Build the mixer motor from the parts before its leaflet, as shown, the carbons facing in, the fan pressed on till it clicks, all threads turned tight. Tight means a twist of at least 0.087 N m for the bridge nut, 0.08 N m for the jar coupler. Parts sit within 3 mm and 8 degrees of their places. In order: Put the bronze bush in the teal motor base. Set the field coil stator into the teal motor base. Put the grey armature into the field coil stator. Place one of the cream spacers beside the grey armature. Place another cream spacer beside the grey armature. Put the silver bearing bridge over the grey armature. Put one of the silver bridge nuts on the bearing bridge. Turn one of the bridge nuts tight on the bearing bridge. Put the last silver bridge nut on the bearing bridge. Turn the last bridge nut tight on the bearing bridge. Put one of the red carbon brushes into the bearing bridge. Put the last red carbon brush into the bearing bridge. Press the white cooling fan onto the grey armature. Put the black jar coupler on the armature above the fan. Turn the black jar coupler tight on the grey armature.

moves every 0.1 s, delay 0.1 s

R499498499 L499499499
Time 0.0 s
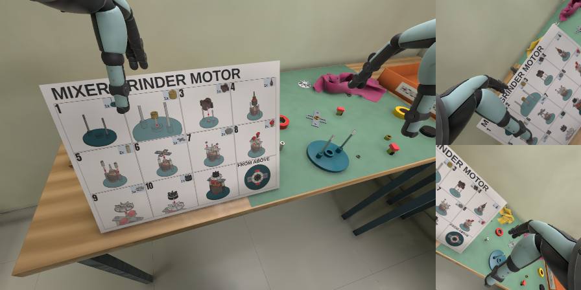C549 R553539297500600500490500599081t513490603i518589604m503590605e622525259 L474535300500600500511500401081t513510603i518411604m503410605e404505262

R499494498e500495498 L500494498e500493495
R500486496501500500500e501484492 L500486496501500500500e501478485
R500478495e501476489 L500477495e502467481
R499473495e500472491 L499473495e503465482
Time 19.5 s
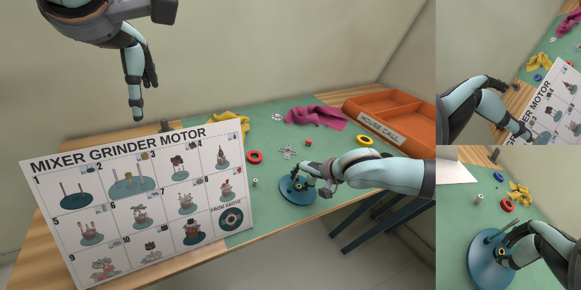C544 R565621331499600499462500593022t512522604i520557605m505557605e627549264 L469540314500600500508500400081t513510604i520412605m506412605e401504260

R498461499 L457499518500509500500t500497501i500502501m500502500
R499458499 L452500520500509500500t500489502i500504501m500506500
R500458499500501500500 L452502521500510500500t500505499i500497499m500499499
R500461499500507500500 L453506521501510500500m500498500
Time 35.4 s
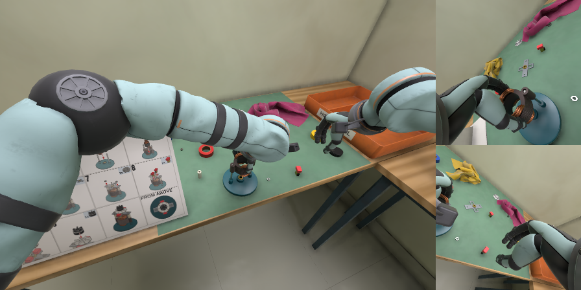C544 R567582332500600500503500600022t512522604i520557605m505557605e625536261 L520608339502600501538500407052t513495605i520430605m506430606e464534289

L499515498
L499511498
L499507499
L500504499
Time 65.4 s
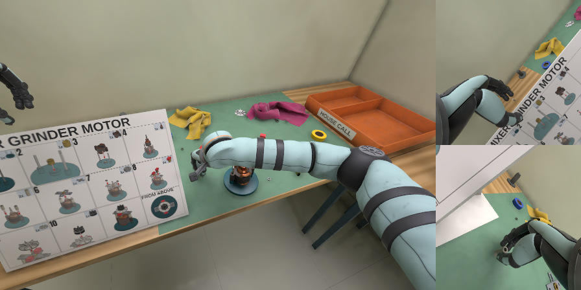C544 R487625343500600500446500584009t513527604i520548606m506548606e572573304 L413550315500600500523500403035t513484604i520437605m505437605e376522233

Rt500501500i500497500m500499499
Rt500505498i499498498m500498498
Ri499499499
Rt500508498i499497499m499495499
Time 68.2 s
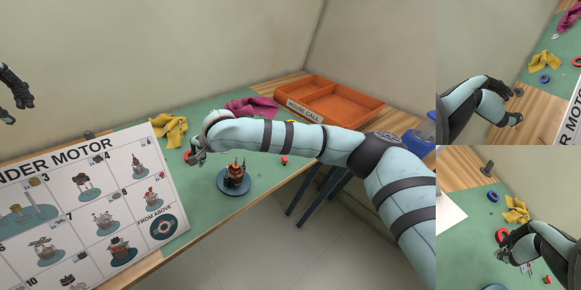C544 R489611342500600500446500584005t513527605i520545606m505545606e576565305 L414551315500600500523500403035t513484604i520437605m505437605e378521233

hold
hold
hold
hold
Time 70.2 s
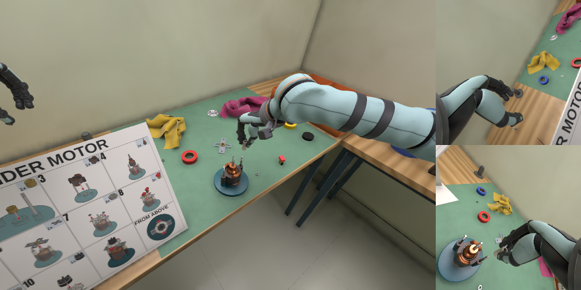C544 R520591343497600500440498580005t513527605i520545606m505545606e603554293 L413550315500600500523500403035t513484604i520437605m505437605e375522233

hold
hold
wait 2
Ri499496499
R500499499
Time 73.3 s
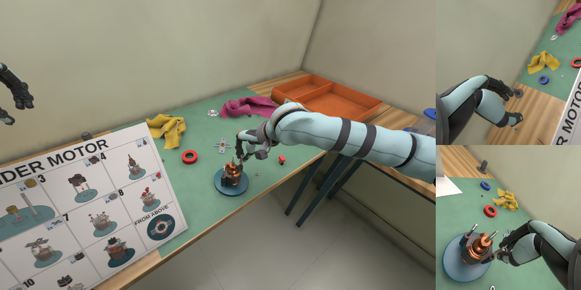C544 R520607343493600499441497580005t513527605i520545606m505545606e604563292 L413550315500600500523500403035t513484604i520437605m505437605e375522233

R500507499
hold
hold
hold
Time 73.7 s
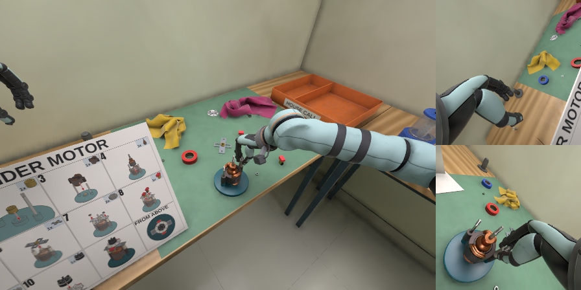C544 R520610343493600499441497580005t513527605i520545606m505545606e604565292 L413550315500600500523500403035t513484604i520437605m505437605e375522233

Rt500503499i499498499m500499499
Rt501500500i500499500m500499500
Rt500499500i500501500m500501500
Rt500499500i500502500m500502500
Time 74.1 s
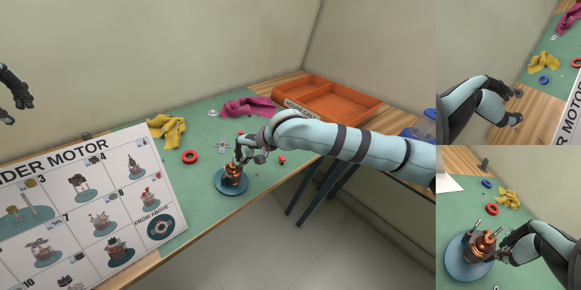C544 R520610343493600499441497580007t513526605i520546606m505546606e604565292 L413550315500600500523500403035t513484604i520437605m505437605e375522233

Rt500498500i500503500m500503500
Rt500497500i500503500m500503500
Rt500493500i500511500m500510500
Rt500495499i500509499m500509499
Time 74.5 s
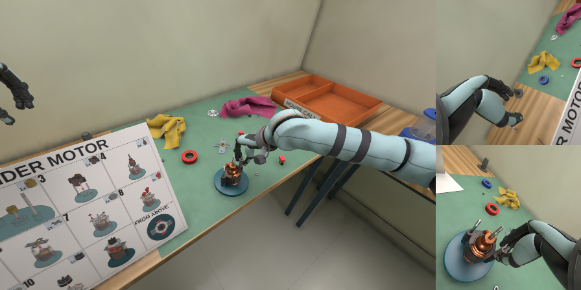C544 R520610343493600499441497580012t513524605i520549606m505549606e604565292 L413550315500600500523500403035t513484604i520437605m505437605e375522233

Rt500499499
hold
hold
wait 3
R500489499 L494506501500502500500t500496500i500504500m500505500
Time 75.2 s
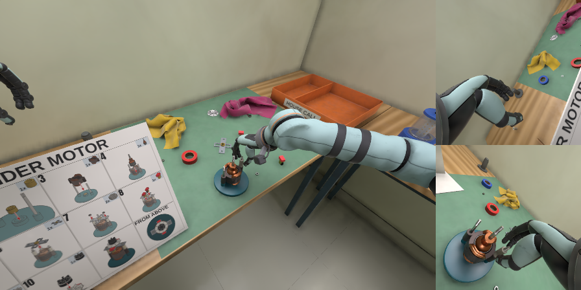C544 R520610343493600499441497580023t513522604i520557605m505557605e604565292 L413550315500600500523500403035t513484604i520437605m505437605e375522233

R500478498 L486514503500504500500t500495500i500501500m500502500
R500468498 L478522504500506500500t500497500i500501500
R502462498500501500500 L472530506500509500500t500498500m500501500
R514465496500505499500 L468534507501510500500t500494499i500503500m500504499
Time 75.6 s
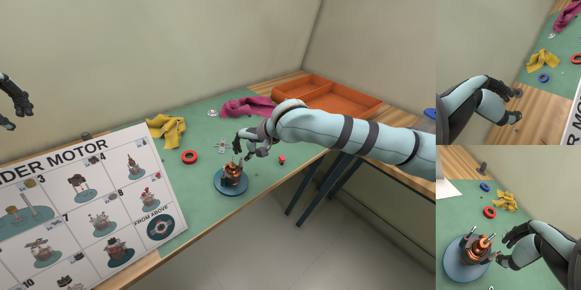C544 R520601343493600499441497580023t513522604i520557605m505557605e604560292 L407557317500600499518499402029t513481604i520439605m505439605e373525230

R526471493500510499500 L467535507501510500500t500499500i500499500m500501500
R536480491500514499500 L468534507500510500500t500495499i500502500m500502500
R542487490500516498500 L468534507500510500500t500502500m500500501
R544490490499517498500 L468535508501510500500
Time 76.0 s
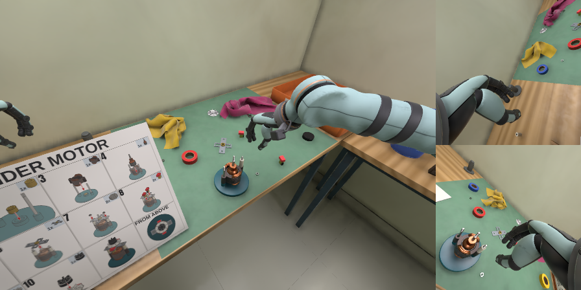C544 R530589341494600501452497588023t513522604i520557605m505557605e611551287 L392573321500600499502499400025t513478604i520440605m505441605e372530227

R543491490499517498500 L468535508501510500500
R543491490499517498500 L468535508501510500500
R544491490499518498500 L467535508501509500500
R542491490499517498500 L467535508500510501500
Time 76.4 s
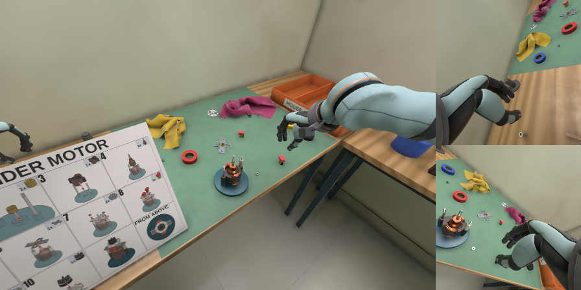C544 R551585336497600501480498598023t513522604i520557605m505557605e622542271 L376591325500600500485500401025t513479604i520441605m505442606e370535231

R539492490499515498500 L468535507500510501500
R531494493499512498500 L470534508501509500500e502518527
R520495495499508499500 L472531507501509500500e503520527
R510497497499504499500e501499497 L479523506501507501500e502523520
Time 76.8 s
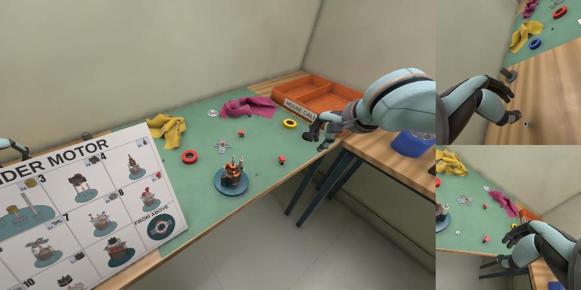C544 R565582333499600501499499600023t513522604i520557605m505557605e626539263 L363605328500600499472500404025t513479604i520441605m505442606e371540239

Re499499501 L486515503501505501500e501521513
L493507501e501512508
L499500499e500505504
hold
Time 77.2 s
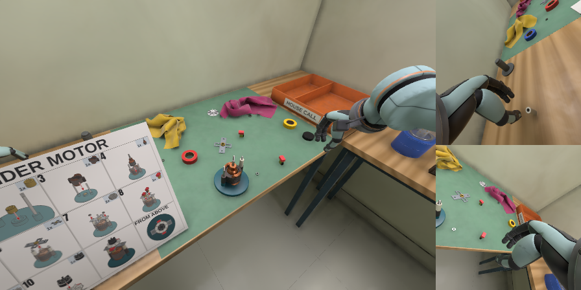C544 R568581333500600500502500600023t513522604i520557605m505557605e626537261 L355613330500600500465500406025t513479604i520441605m505442606e371548244

hold
hold
hold
L501499500
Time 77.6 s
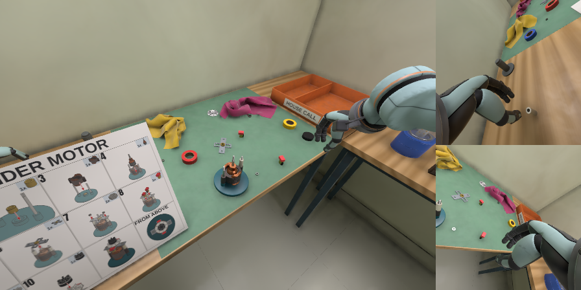C544 R568582333500600500502500600023t513522604i520557605m505557605e626537262 L356613330500600500465500406025t513479604i520441605m505442606e371548244

L502499500
R501499499 L502498499
hold
hold
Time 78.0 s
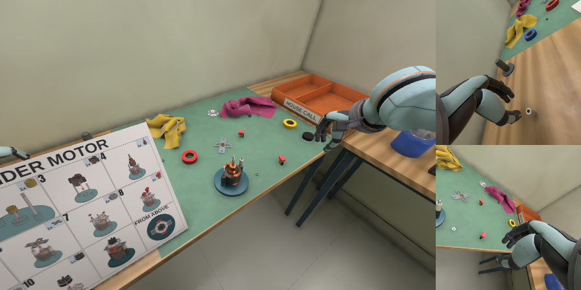C544 R568582333500600500502500600023t513522604i520557605m505557605e626537262 L356613330499600500465500406025t513479604i520441605m505442606e371548245

hold
L502505496
L502512493
L502517493e497515499
L502520495
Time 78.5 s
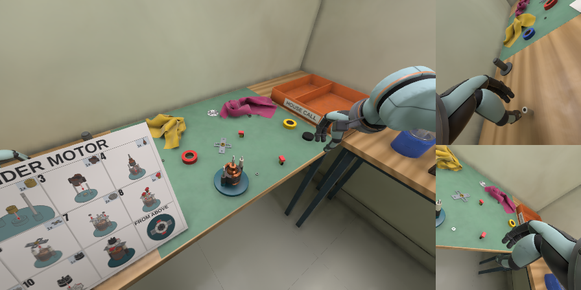C544 R568582333500600500502500600023t513522604i520557605m505557605e626537262 L356616329499600500465500406025t513479604i520441605m505442606e371549244

L501518497
L501512499
L501505499500500500500
hold
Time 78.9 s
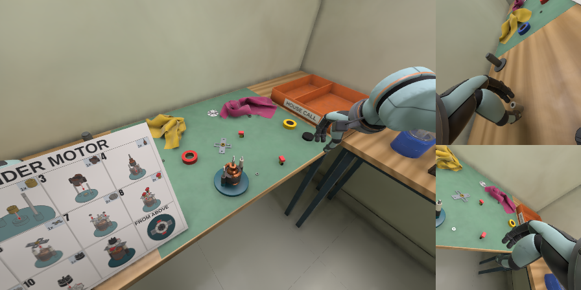C544 R568582333500600500502500600023t513522604i520557605m505557605e626537262 L357625328500600500465500406025t513479604i520441605m505442606e370554244

hold
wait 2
Lt500497501i500504501m500506500
hold
Lt500496500i500505500m500506499
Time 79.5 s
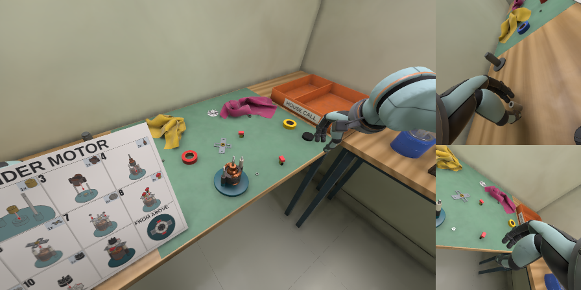C544 R568582333500600500502500600023t513522604i520557605m505557605e626537262 L357625328500600500465500406022t513478605i520443606m505444606e370554244

Lt500495500i500507500m500506500
Lt500494500i500507500m500505500
Li500507500m500505500
Lt500495500i500507500m500506500
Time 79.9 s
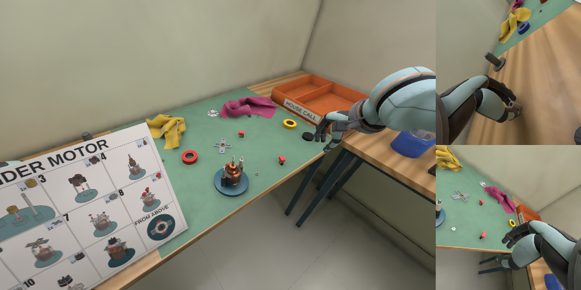C544 R568582333500600500502500600023t513522604i520557605m505557605e626537262 L357625328500600500465500406010t513473605i520450606m505451606e370554244

Lt500498500i500507500m500506500
Lt500497499i499503499m500501499
Lt500493498i499503498m500501498
Lt501493498i499501499
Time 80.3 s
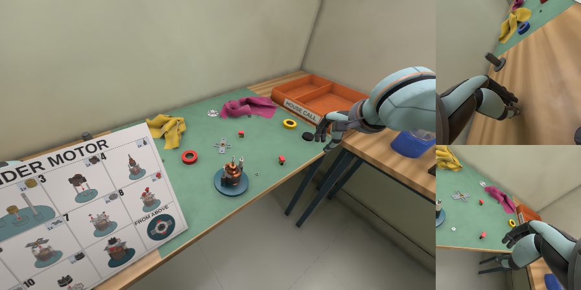C544 R568582333500600500502500600023t513522604i520557605m505557605e626537262 L357625328500600500465500406006t513473605i521455606m505455606e370554244

Li500500499
Li500500499
hold
hold
Lt501497499m500501500
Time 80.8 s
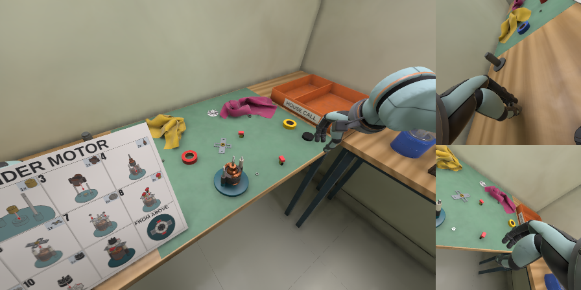C544 R568582333500600500502500600023t513522604i520557605m505557605e626537262 L357625328500600500465500406005t512473605i520456606m506454605e370554244

Lt500501500m500501500
Li500499500m500499500
Lt500501500i500497501m500498500
Lt500501500i500496501m500496500
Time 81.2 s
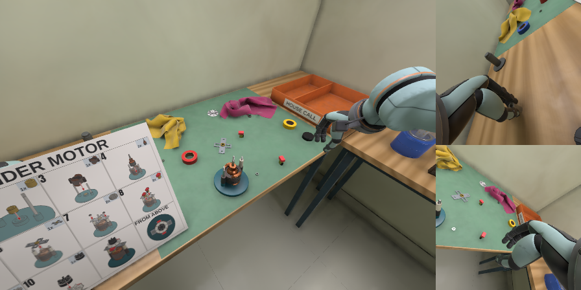C544 R568582333500600500502500600023t513522604i520557605m505557605e626537262 L357625328500600500465500406007t511475605i520457606m506453605e370554244

Lt501502500i500494501m500496500
Lt501507500i499488500m500492500
Lt501507499i500485499m500491500
Lt501504499i500493498
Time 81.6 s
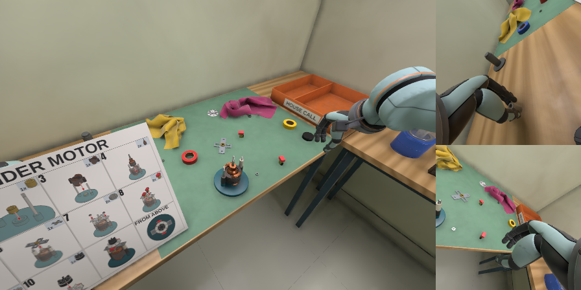C544 R568582333500600500502500600023t513522604i520557605m505557605e626537262 L357625328500600500465500406018t512479605i519449607m506447605e370554244

Lt501500500i501494499
hold
Lt500499500
hold
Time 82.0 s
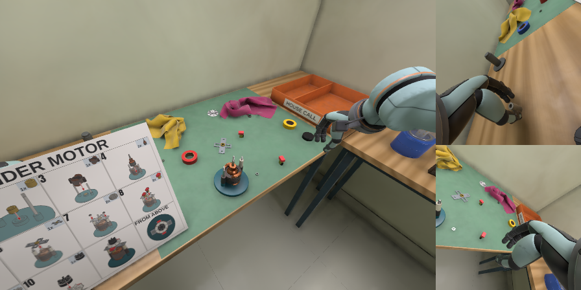C544 R568582333500600500502500600023t513522604i520557605m505557605e626537262 L357625328500600500465500406026t513480605i520441606m506442605e370554244

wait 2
L501492499e499503500
L500485499e498503497
L500480499e499496498
L501476499
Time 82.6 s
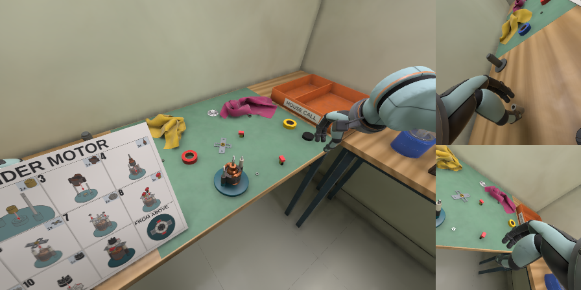C544 R568582333500600500502500600023t513522604i520557605m505557605e626537262 L357622328500600500465500406026t513480605i520441606m506442605e370554242

L501479499
L501485499
L500491499499500499500
hold
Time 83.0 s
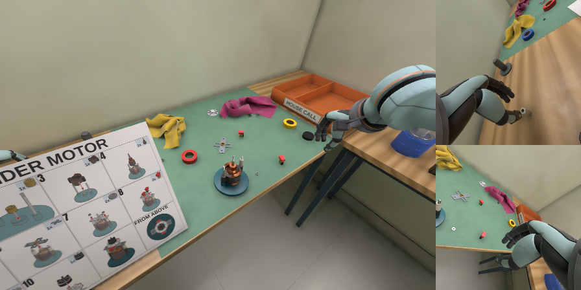C544 R568581333500600500502500600023t513522604i520557605m505557605e626537262 L357613328500600500465500406026t513480605i520441606m506442605e370550241

L501499499500500500500
hold
hold
L500504499
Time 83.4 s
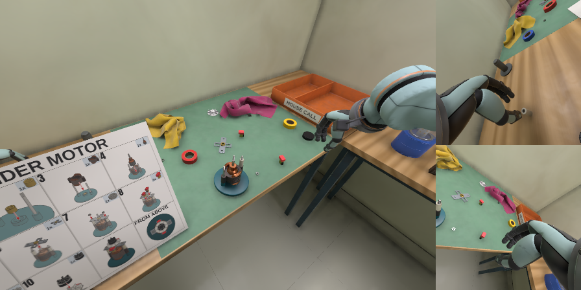C544 R568581333500600500502500600023t513522604i520557605m505557605e626537262 L357613328500600500465500406026t513480605i520441606m506442605e370550241

L499512499
L499517498
L499520498
L500516499
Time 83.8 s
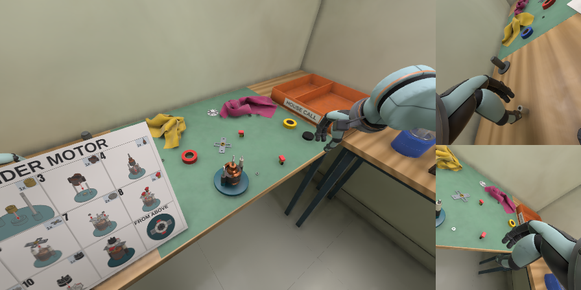C544 R568581333500600500502500600023t513522604i520557605m505557605e626537262 L356620328500600499465500406026t513480605i520441606m506442605e370554242

L501510499
L501505499
hold
hold
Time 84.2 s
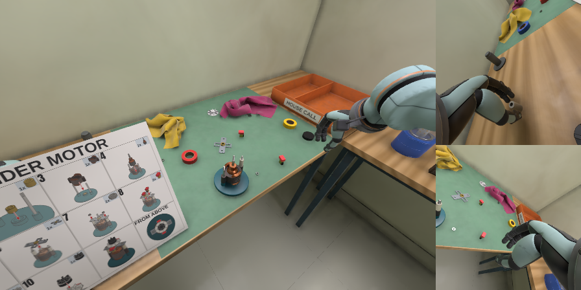C544 R568581333500600500502500600023t513522604i520557605m505557605e626537262 L356624328500600500465500406026t513480605i520441606m506442605e370556243

Lt500497500i500504500m500503500
Lt500495500i500506500m500505500
Lt500495500i500506500m500505500
Lt500495500i500506500m500505500
Lt500496500i500506500m500505500
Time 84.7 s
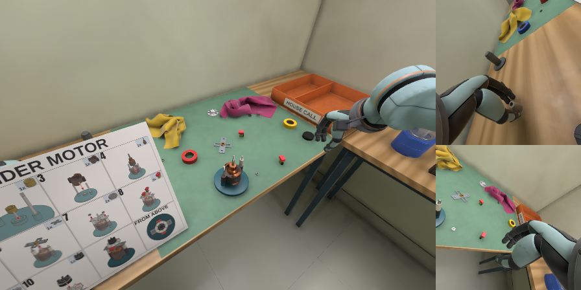C544 R568581333500600500502500600023t513522604i520557605m505557605e626537262 L356624328500600500465500406018t513476605i520446606m506446605e370556243

Lt500496500i500507500m500505500
Lt500495500i500507500m500505500
Lt500495500i500507499m500505500
Lt500500499i500502499m500505500
